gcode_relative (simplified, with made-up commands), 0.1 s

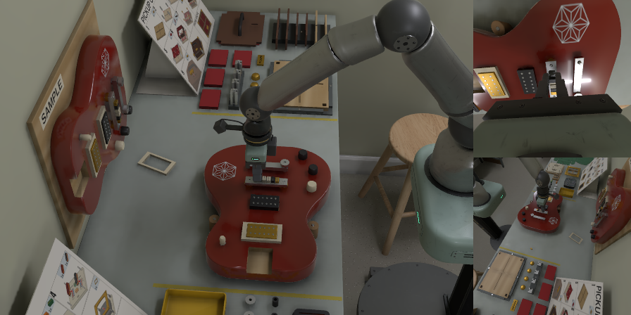R 530 46 100, -1 0 -100, 0 -100 0, 13. Base. Camera 461 1102 1207, 8 -70 -70, -100 -9 -2

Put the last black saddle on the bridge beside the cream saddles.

G91 G1 X-0.1 Y0.1 Z-2.2 A0.0 B0.0 C0.0 S0.0
